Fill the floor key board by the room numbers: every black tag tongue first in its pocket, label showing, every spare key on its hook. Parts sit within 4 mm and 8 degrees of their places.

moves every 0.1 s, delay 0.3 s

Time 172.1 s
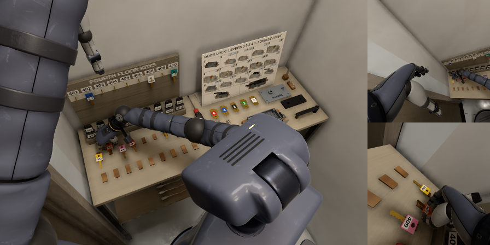C557 R421758387497600507408500461014t515526624i515567626m507544574r490541566l479539560e516695370 L458572334500600500572500431096t515512623i521394624m504394625r487393622l472396602e455574257

R507470506510500504500t500507499m500500497r500500497l501501498
R514471509517500507500m500500497l501501498
R520473510522500509500m500500497r500500497l500500498
R521474512524500510500
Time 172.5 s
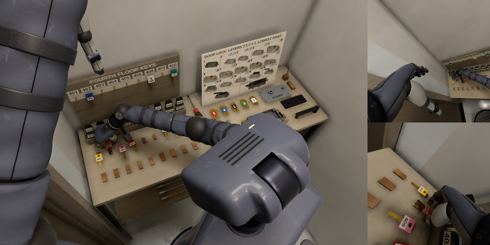C557 R421751388496599510408500460013t515527624i516566625m507544570r490541563l479540556e521696374 L457572334500600500572500431096t515512623i521394624m504394625r487393622l472396602e455574257

R520475512524500511500m500500497r500501497l500500498
R519475512525500511500
R520476513525501511500
R520477514525501511500
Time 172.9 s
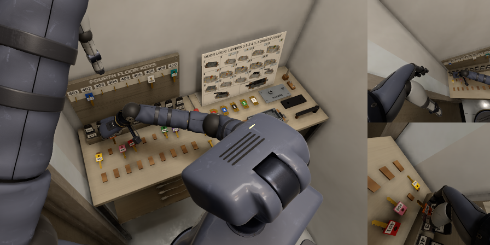C557 R429739394483589541408501461013t515527624i516566625m507544567r490541559l479540554e539702380 L458572334500600500572500431096t515512623i521394624m504394625r487393622l472396602e455574257

R520476514525500511500
R520476514525500510500
R519477515525501510500m500501499r499501499l500501499
R518478516525501511500
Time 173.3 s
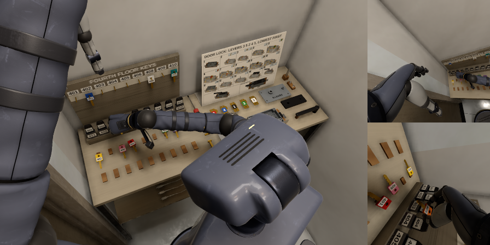C557 R437727400471565571408500462013t515527624i515566625m507544565r490541558l479540553e553706381 L458572334500600500572500431096t515512623i521394624m504394625r487393622l472396602e455574257

R519478516526501511500e527509493
R519478516526501511500e525510490
R514479520526501511500
R507483523525501511500
